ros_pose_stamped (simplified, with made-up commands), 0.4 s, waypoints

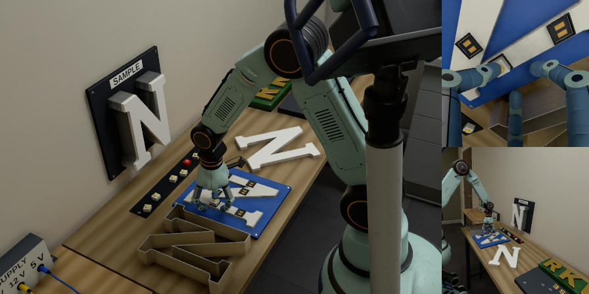R 381 -52 894, 3 -3 -100, -34 94 -3, 41, tips 0 -28 145, 25 14 146, -25 15 146. Base. Camera -49 793 1798, 34 -72 -60, -92 -39 -5
pose: {position: {x: 0.3808, y: -0.0520, z: 0.8939}, orientation: {x: -0.172, y: 0.985, z: -0.016, w: 0.011}}
gripper: {position: 0.0414}
thumb: {thumb_x: 0.0000, thumb_y: -0.0282, thumb_z: 0.1445}
index: {index_x: 0.0249, index_y: 0.0144, index_z: 0.1465}
middle: {middle_x: -0.0252, middle_y: 0.0148, middle_z: 0.1465}
base: {forward: 0.0000, left: 0.0000, turn_left: 0.000}

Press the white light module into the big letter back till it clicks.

pose: {position: {x: 0.3795, y: -0.0467, z: 0.9047}, orientation: {x: -0.172, y: 0.985, z: 0.001, w: 0.003}}
gripper: {position: 0.0423}
thumb: {thumb_x: 0.0000, thumb_y: -0.0289, thumb_z: 0.1476}
index: {index_x: 0.0251, index_y: 0.0147, index_z: 0.1466}
middle: {middle_x: -0.0251, middle_y: 0.0147, middle_z: 0.1465}
base: {forward: 0.0000, left: 0.0002, turn_left: 0.000}
